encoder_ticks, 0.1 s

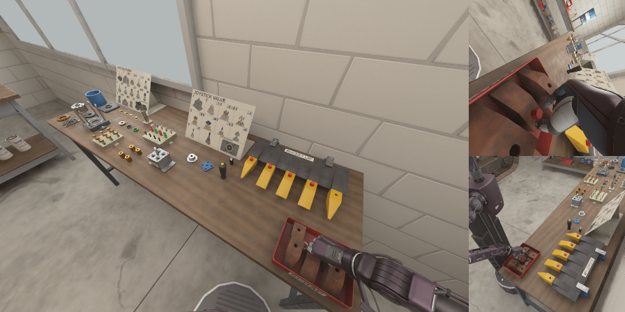R joints 22 81 -68 131 38 -23 -13, 323 -210 70, 33 -10 -94, 28 96 0, 14, tips 13 21 104, 13 58 105, 5 37 63, -9 34 56, -18 33 50. Torso joints 787. Base. Camera 128 17 650, 68 17 -71, 25 -97 0
2303,2973,1273,3534,2477,1783,1897,14,13,21,104,13,58,105,5,37,63,-9,34,56,-18,33,50,787,0,0,2048

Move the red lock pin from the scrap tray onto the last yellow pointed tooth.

2291,2954,1265,3507,2464,1799,1888,9,12,25,104,13,55,105,5,37,63,-9,33,55,-17,33,50,787,0,0,2048
